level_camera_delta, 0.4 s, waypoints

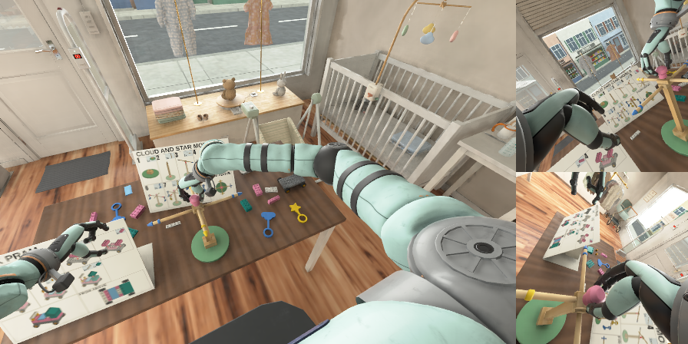R -203 535 398, 1 100 -1, -99 1 13, 26, tips 12 17 104, 20 55 105, 5 55 106. L -389 498 241, 24 90 36, 20 32 -93, 28, tips 12 -11 105, 13 -67 105, 5 -37 62. Base. Head -25 46. Camera 859, 0 72 69, 100 0 0

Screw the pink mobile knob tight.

R500501501500589500485t503513497i499493498m500493497 L500500500500500500501t500500500i500500500m500500499 B500500500
